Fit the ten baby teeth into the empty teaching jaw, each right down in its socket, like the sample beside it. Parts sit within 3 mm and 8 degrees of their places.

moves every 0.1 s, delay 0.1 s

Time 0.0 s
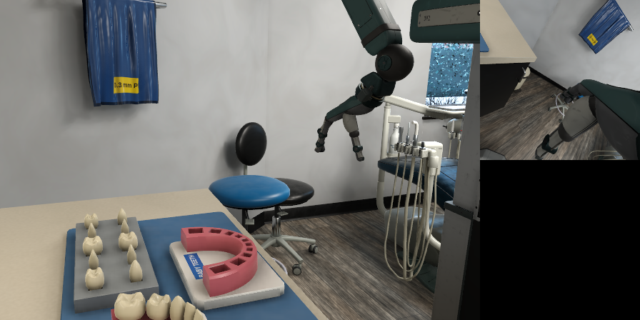C514 R558558500500600500437500577096t515488623i521606624m504606625e552427513

hold
B505500500
B518500500
B532500500
B538500500
B533500500
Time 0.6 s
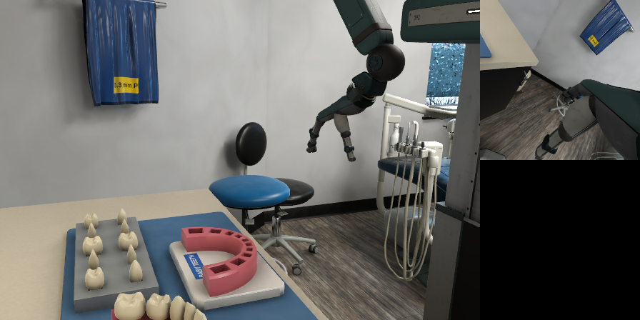C514 R550558498500600500437500577096t515488623i521606624m504606625e546428511

B518500500
hold
hold
hold
hold
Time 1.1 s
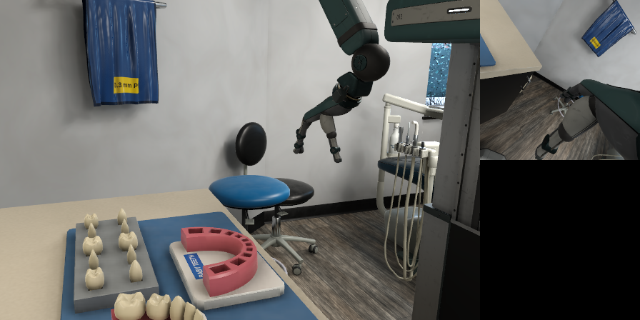C514 R544558496500600500437500577096t515488623i521606624m504606625e538427509

hold
hold
hold
hold
hold
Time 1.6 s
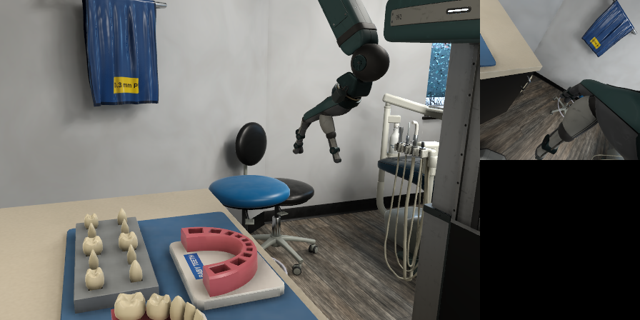C514 R544558496500600500437500577096t515488623i521606624m504606625e538427509

hold
R490499499500496500500
R480498497500492499500
R472497487499487498500
R469496476499484497500
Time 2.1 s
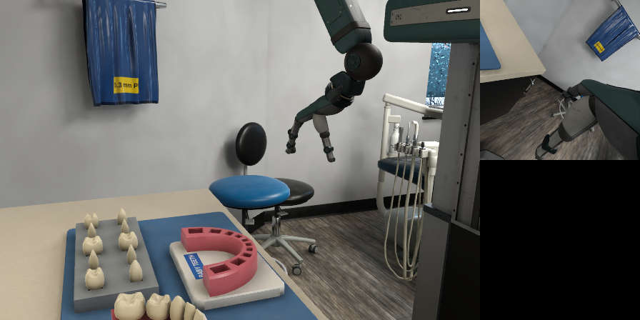C514 R538557495501600500431501572096t515488623i521606624m504606625e535425506

R468494469499481498500
R468494467499481498500
R465495467499481497500
R461495468500481497500
R458494466500481497500
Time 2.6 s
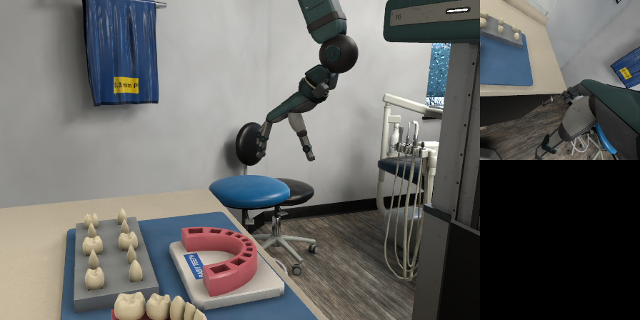C514 R522555480506600500411506546096t515488623i521606624m504606625e522418486

R457494464500481497500
R456494462500481497500
R456494461500482497500
R456494460500484498500
R457494459500484498500
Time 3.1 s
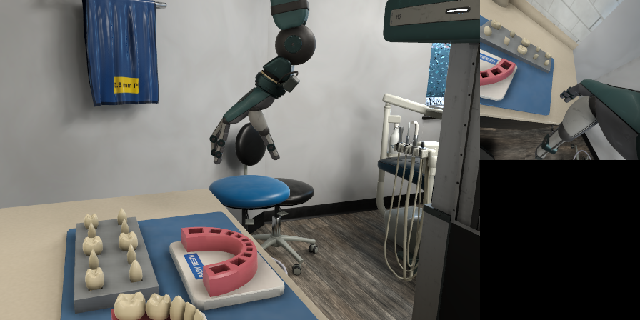C514 R500552462512599503402511514096t515488623i521606624m504606625e518409463

R458494458500485498500
R459494458501486497500
R459494458501487497500
R459494458501488498500
R459494459501489498500
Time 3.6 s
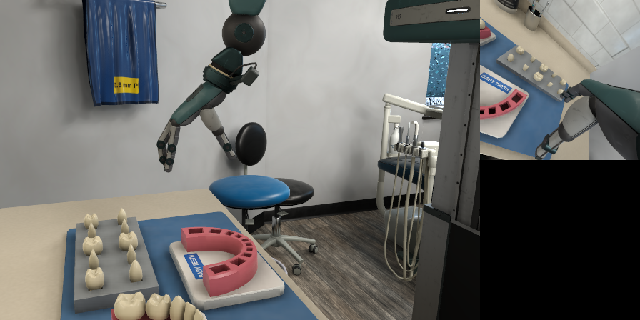C514 R478549442515598508402516489096t515488623i521606624m504606625e517406446

R458495460501489498500
R457495461501490498500
R457494464501491498500
R459495470501493498500
R464495477501495499500
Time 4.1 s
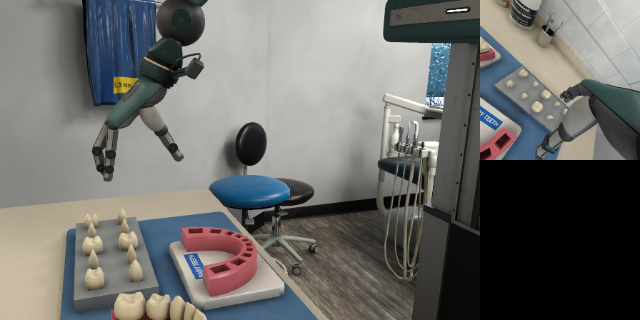C514 R456546423518597513406521472096t515488623i521606624m504606625e515411435

R473497485500497499500
R482498491
R491499496500499500500
hold
hold
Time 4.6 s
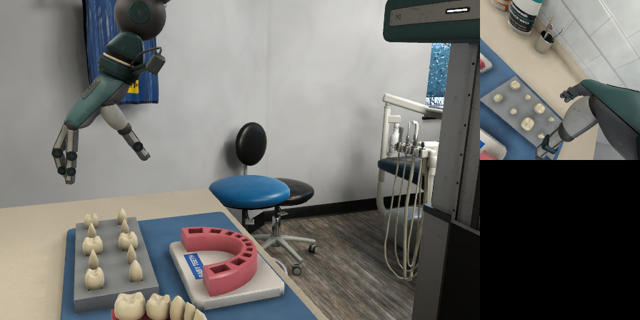C514 R446545418519597515408523468096t515488623i521606624m504606625e513416432

R500500500
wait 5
Rm500499500
Ri498500500m500485500
Ri496500500m500453485
Ri495500500m501446465
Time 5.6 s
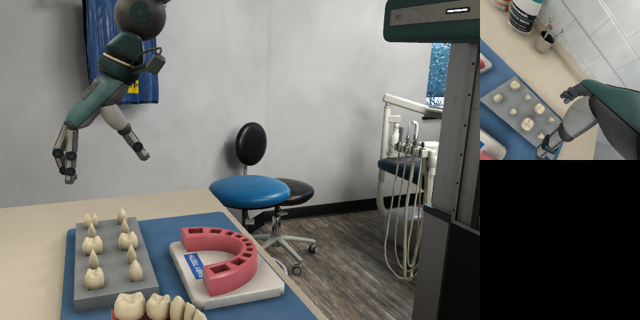C514 R446545418519597515408523468096t515488623i520606624m504595625e513416432

Rm502460454
Ri498500500m502483465
hold
hold
hold
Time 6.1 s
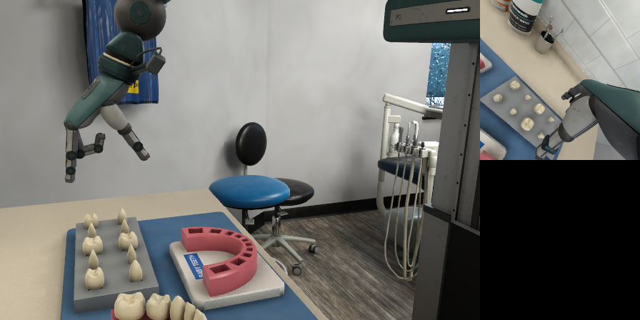C514 R446545418519597515408523468072t515488623i516605624m506543575e513416432

R495508497t500511501i500489501
R489518495
R485530493499501500500t500514501i500486501
R484537493t500512500i500487500
R488539494t500512500i500487500
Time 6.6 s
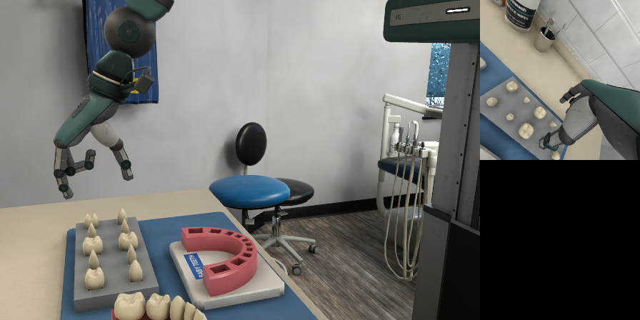C514 R441554415519597514408523469050t515502625i516591625m506543574e510424431

R493534496t500512500i500488500
R497525498t500511500i500489500
R499516499t500510500i500495500
R500508500t500498500i500499500
Rt500501499i500495499m500500499
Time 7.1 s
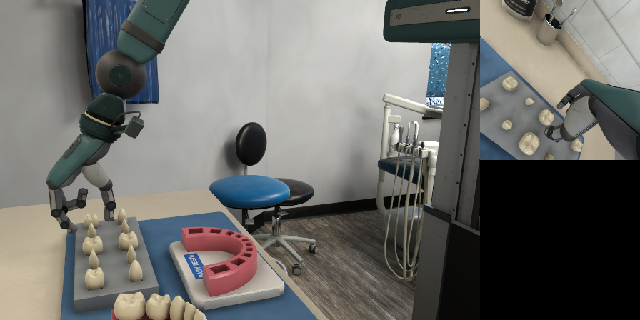C514 R438567414519597514408523469026t515518625i516575625m506543574e507440429

Rt500503500i500498500m500501500
Rt500504500i500498500
Rt500503500i500501500
Rt500503500i500497500
Rt499500500i500501500
Rt500504500i500497500m500500499
Rt500499500i500501500m500499500
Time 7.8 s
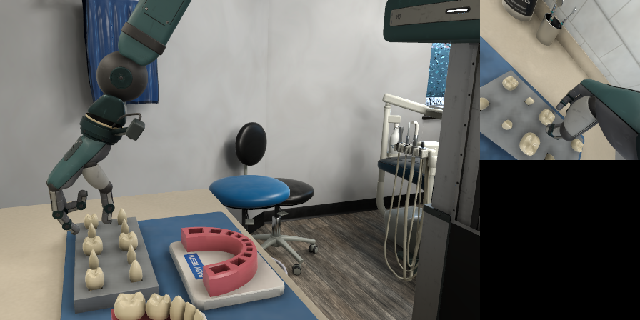C514 R438568414519597514408522469020t515522624i516571625m506544574e507440429

Rt500499500
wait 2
R500505500
R500510500
R500514500
R501515500
R501513500
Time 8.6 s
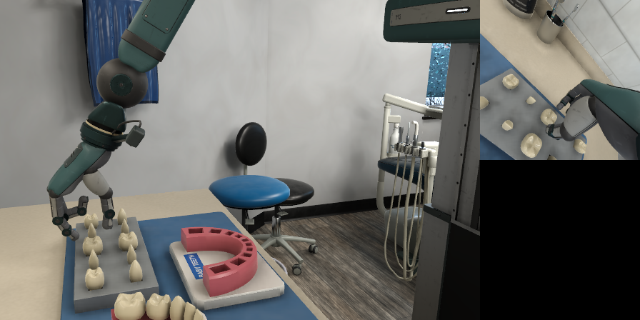C514 R438571414519597514408523469022t515521624i516572625m506543574e507443429

R501510500
R499506500
R500504500
hold
hold
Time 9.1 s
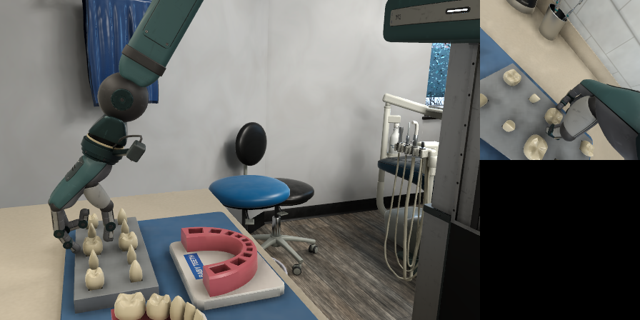C514 R438576414519597514408523469022t515521624i516572625m506543574e506448429

hold
R500501500
hold
R500501500
R500501500i499501500
hold
R500501500
Rt500505500i500497500
hold
Rt500505500i500496500
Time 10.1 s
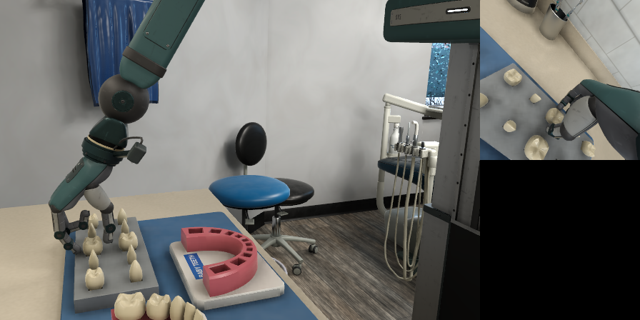C514 R438576414519597514408522469019t515523624i515571625m506543574e506448429

Rt500504500i500496500m500501500
Rt500504500i500496500
Rt500501500i500499500
Rt501505499i501495499m500500499
Rt500509498i501491498m500500497
Ri501490498
Rt500510498i501489498m500500497
Rm500500497
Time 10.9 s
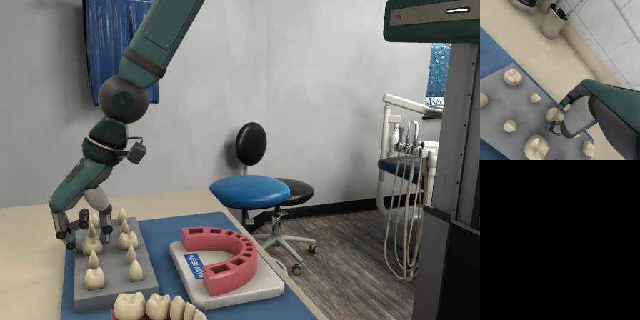C514 R438576414519597514408522469014t515527624i515568625m507544571e506448429

Rt501511497m500500497
Rm500500497
R500499500
R500496500m500500497
R500492500
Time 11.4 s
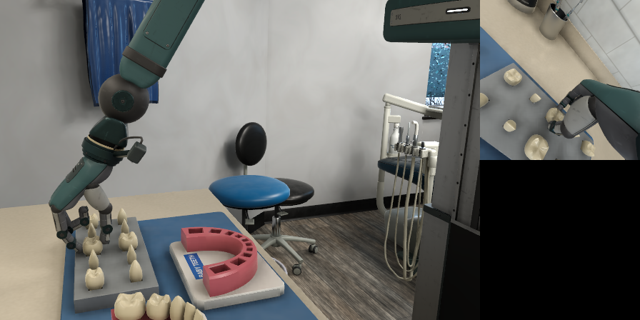C514 R438576414519597514408522469013t515528624i515568625m507544567e506448429

R500488500m500500497
R502482499499503499500
R505478498498506498500
R511479497496511496500m500501499
R517482495495515494500
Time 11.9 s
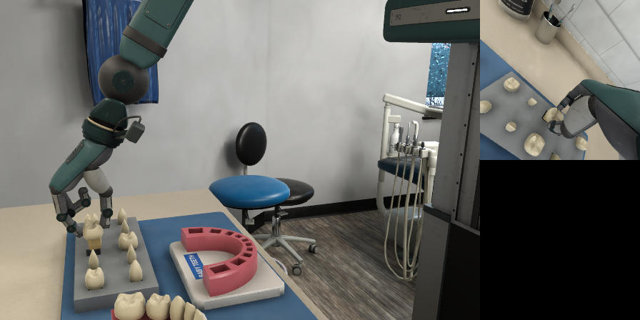C514 R440568413521597511407523473013t515528624i515568625m507544564e507441429

R521486494494517493500
R523488493494517493500
R524490492494518493500
R525491491495518493500
R526493491495517493500
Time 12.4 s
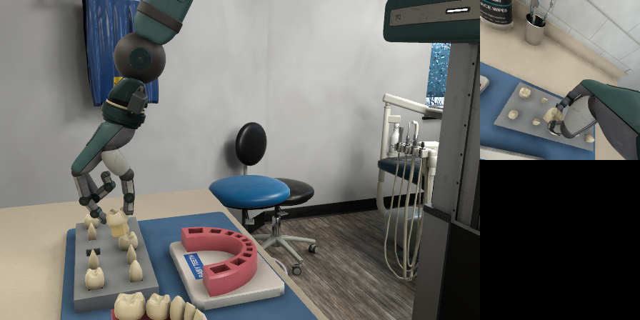C514 R452561409533594492406533500013t515528624i515568625m507545563e509430428

R526494491496517494500
R526494492496518494500
R527495492496518493500
R528496491497518493500
R527496490497518494500
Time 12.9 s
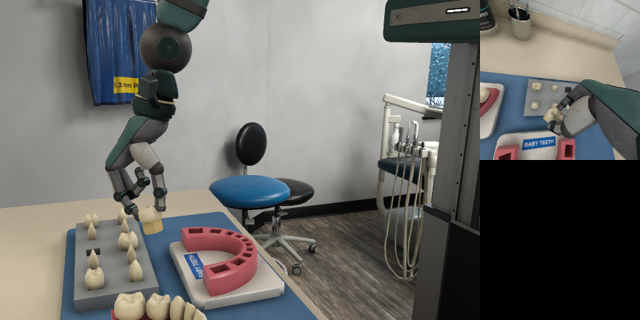C514 R465558404537589473414544526013t515528624i515568625m507545563e512422425

R527497491497518494500
R526498491498518494500
R526499491498518493500
R526499491499518494500
R525500492499519494500
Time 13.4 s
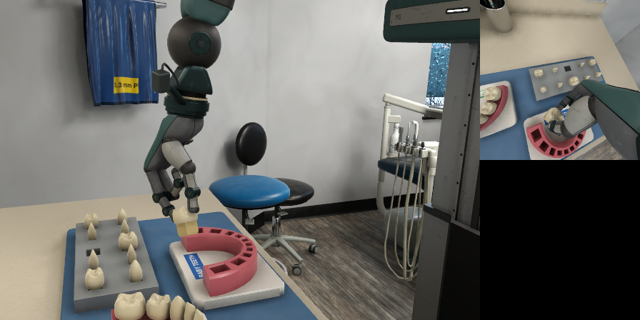C514 R479557398535583457432554549013t515528624i515568625m507545563e515417421

R523501493500519494500
R519502494500516495500
R515503495500513496500
R510503497500510497500
R505503498500507498500
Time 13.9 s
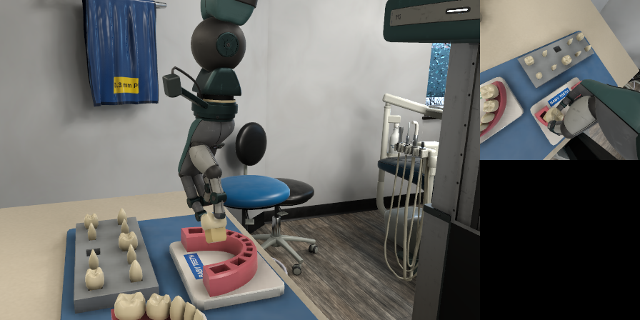C514 R489557395528580448453559566013t515528624i515568625m507545563e518415416

hold
R500501500
hold
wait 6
R500503500
R500507499500500501500
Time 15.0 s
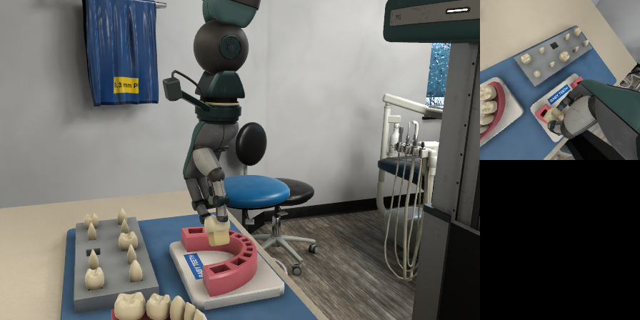C514 R490558394527580447457560568013t515528624i515568625m507545563e518415416

R500512499
R500515500
R500514500
R500512500
R501510499
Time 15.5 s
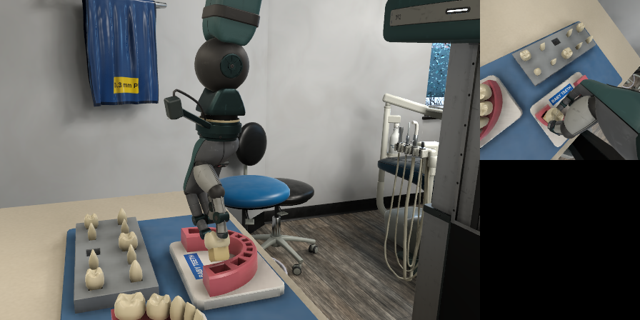C514 R489564394526580446456559567013t515528624i515568625m507545563e516421415

R501509499t501509498i502489497
R500506499
R500504499
R501502499
hold
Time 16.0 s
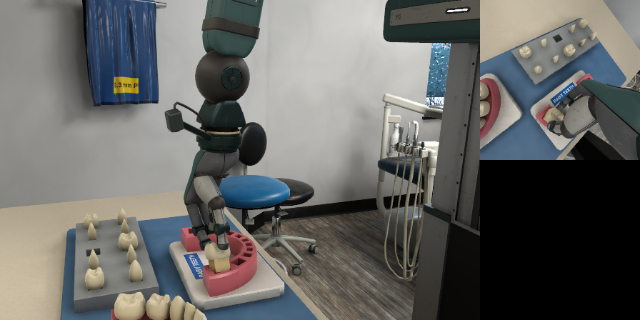C514 R490568394526580446456559567013t515528624i516567625m507545563e515424414

hold
R500501500
Rt501507498i501493498
R501501498t500503500i500498500
R502500496t500499500i500501500
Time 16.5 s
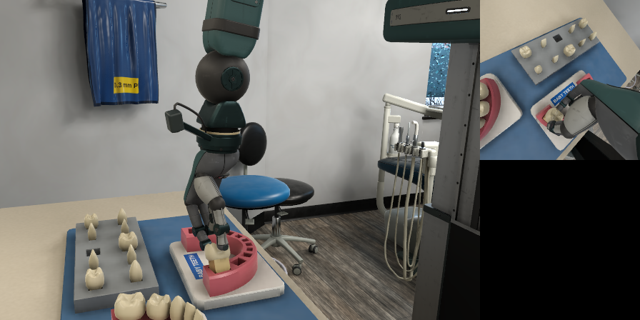C514 R490568394526580446456559567014t516527624i516567625m507545563e515424414

R502500495500500500500t500498500i500502500
R502500494i500501500
R502499495
R501496497t500499500m500499503
R500490500i500499500
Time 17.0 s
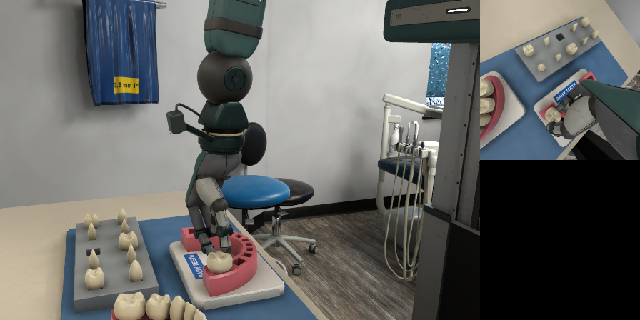C514 R491568391526580446456560567018t516525624i515570625m507545563e516424412

R498485501500498501500
R494485503500493502500
R491489506500488503500m500500504
R486493509500484504500i500501500m500500506
R483495510500483505500m500500506
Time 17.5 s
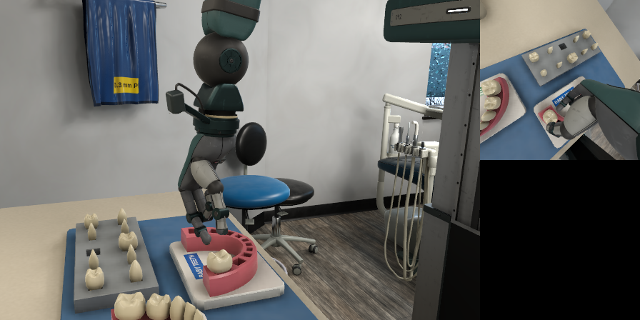C514 R488562393530581449447558562017t515524624i515569625m507544568e517419414

R482497511501482506500m500500502
R482498512501482506500m499500502
R481499512502483506500m499500502
R480499512502483505500m500500502
R480500513503483505500
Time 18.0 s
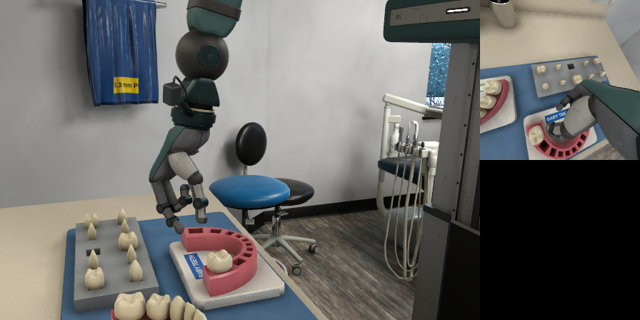C514 R479561399536585462425551542017t515524624i516570625m506543573e515419420

R480501513503482506500
R480502513503483506500
R480502513503483506500
R480502513504483506500
R481503513504483506500
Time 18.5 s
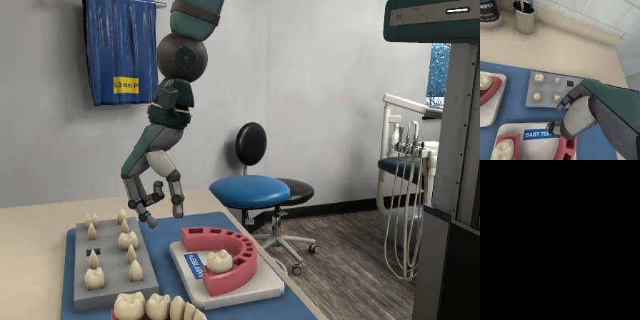C514 R468562406537590478411541519017t515524624i516570625m506543574e512422425

R481504512504483506500
R482504512505483506500
R482504512505483506500
R482504511505484507500
R484506511506484506500
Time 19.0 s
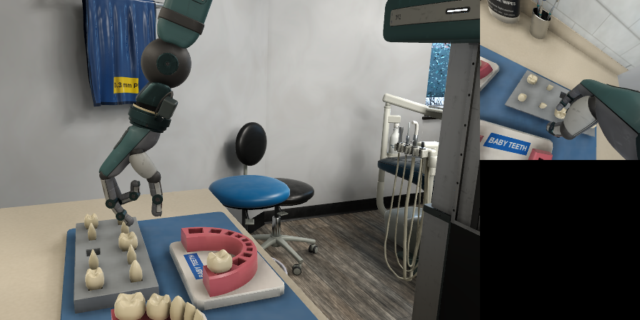C514 R459564413531595497405531493017t515524624i516570625m506543574e510426429

R485506511506484506500
R488506508506485506500
R491506506505488505500
R494505504503491503500
R497505502502494502500
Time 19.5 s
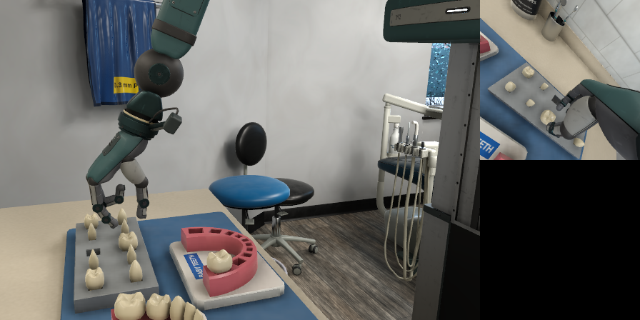C514 R452567418521597513407523472017t515524624i516570625m506543574e508431431

hold
hold
hold
hold
R500500500500500500500
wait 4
R500505501t500497500i500503500
R500510501
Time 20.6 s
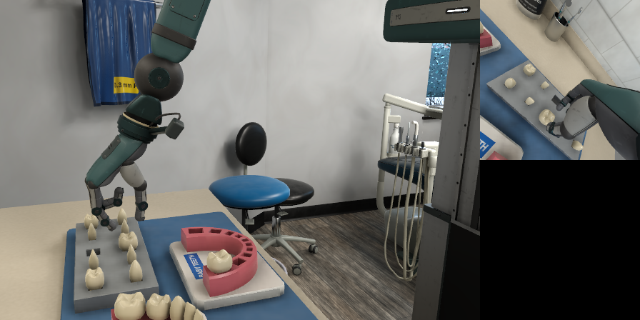C514 R451568418519597515408523468018t515524624i516570625m506543574e508432431

R500514500
R501515500
R501513500
R500510500
R500506500
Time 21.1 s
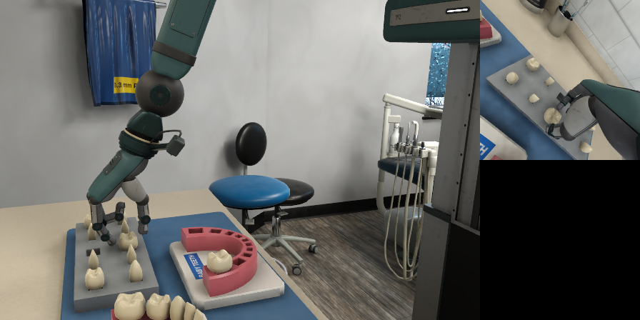C514 R452575419519597515408523469022t515522624i516573625m506544574e507438431

R500504500
hold
hold
Rt500506500i500496500
hold
Rt500505500i500495500
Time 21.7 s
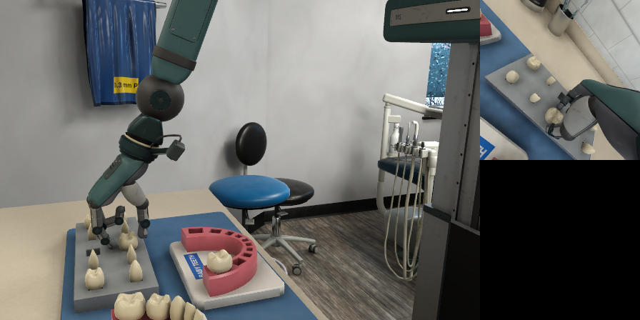C514 R451576419519597515408522469020t515523624i516572625m506544574e507440430

Rt500505500i500495500
Rt500501500i500499500
Rt500505499i500495499m500500499
Rt501509498i501491498m500500497
Rt500510497i501490497
Rt500511497i501489497m500500497
R500501500m500500497
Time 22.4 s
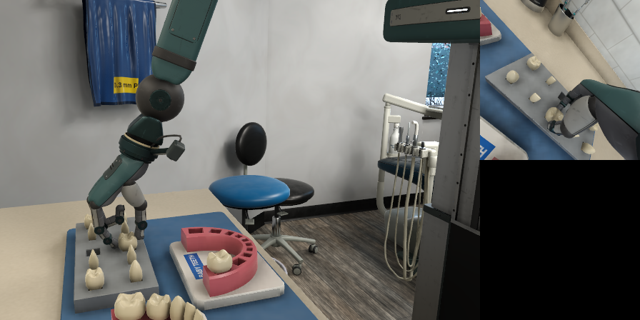C514 R452576419519597515408523469013t515528624i515568625m507544571e507440430

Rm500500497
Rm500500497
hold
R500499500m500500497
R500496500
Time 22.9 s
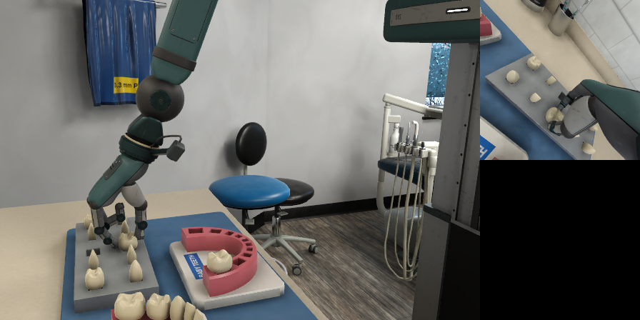C514 R452576419519597515408523469013t515528624i515568625m507544567e507440430

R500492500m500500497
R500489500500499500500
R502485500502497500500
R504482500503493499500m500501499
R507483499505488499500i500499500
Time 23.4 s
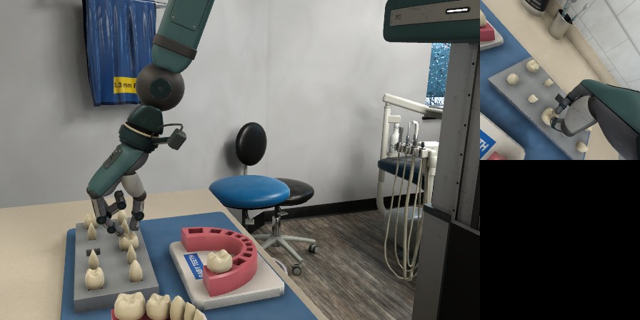C514 R452571419518597517409523466000t515537622i516559623m507544563e507436430

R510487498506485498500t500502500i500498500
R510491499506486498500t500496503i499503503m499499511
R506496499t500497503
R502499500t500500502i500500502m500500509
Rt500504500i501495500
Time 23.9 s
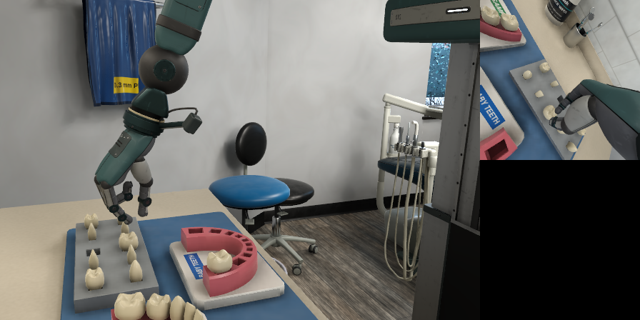C514 R456566418516595528417528451002t515535624i515561626m506543572e509429429

R500500500500500500500t500506500i501493500
R500499500t500497500i500501500
R500492500500501500500t500482500i499516499
R498484500499503500500
R495487501497507501500
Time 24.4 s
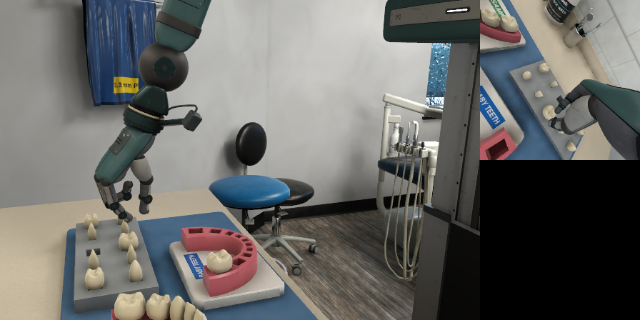C514 R456564418516595527417528452011t515529625i516565626m507544574e509428429

R492497501495511501500
R491508501495512501500
R492514501495511501500
R495515501497508501500
R497513501498505501500
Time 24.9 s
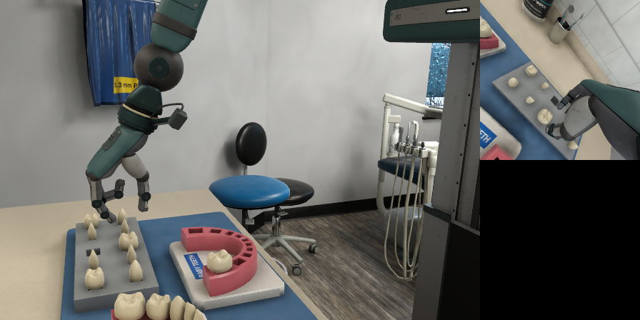C514 R452565419519597517409524466022t515521624i515573625m507544574e509429430

R498507500
R500503500
R500500500500500500500
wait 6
R501505500
R501510500
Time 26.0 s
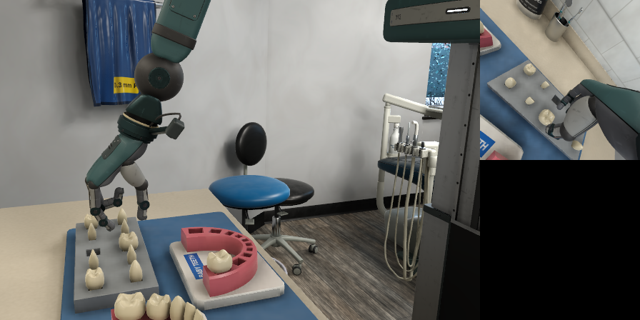C514 R451568419519597515408523468022t515521624i515573625m507544574e508432431

R501514500
R500515500
R500513500
R500510500
R500506500
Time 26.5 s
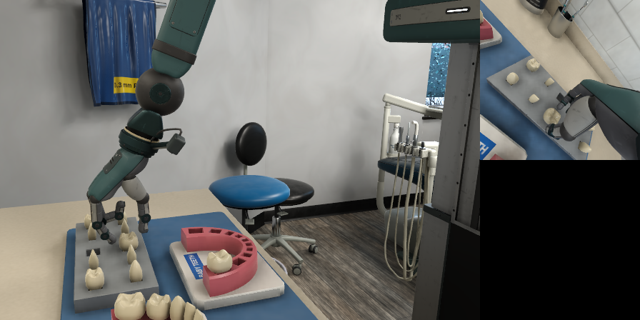C514 R452574419519597515408523468022t515521624i515573625m507544574e507438430

R500504500
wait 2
Ri500500501
hold
Rt500506500i500496500
Ri500494500
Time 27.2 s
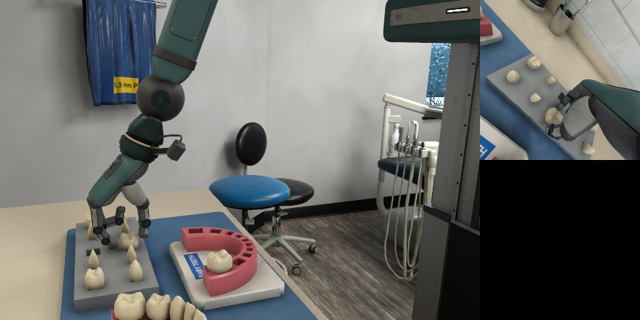C514 R452576418519597515408522468022t515521624i515572626m507544574e507440430

hold
R500501500t500504500i500495500
Rt500503499i500497499
Rt500507498i501493498m500500498
Rt501511497i502490497m500500497
Rt501510498m500500497
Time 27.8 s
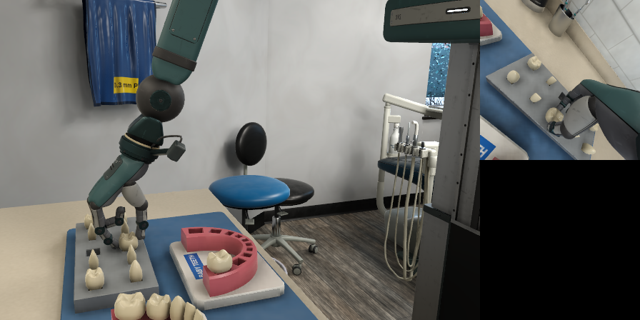C514 R452576418519597515408523468014t515526624i515567625m507544573e507440430

Rt501510498i501490498m500500497
Rm500500497
Rm500500497
hold
Rm500500497
R500499500
